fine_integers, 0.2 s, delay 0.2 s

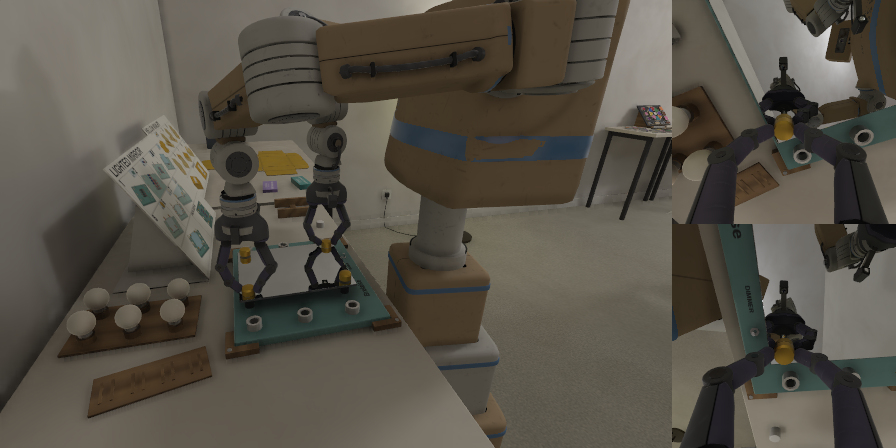R 251 -72 63, 0 0 -100, 100 5 0, 19, tips 0 -18 146, 0 18 146. L 412 113 64, 0 0 -100, -99 16 0, 19, tips 0 18 146, 0 -18 146. Base. Camera 309 679 425, -10 -91 -39, -99 10 1
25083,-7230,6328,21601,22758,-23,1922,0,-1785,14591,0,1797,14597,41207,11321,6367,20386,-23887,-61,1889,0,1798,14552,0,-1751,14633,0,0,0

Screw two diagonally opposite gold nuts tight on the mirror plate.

25060,-7261,6270,28224,13818,11,422,0,-178,13935,0,-261,13740,41219,11261,6331,10718,-29539,12,366,0,378,13977,0,404,13660,2,3,2
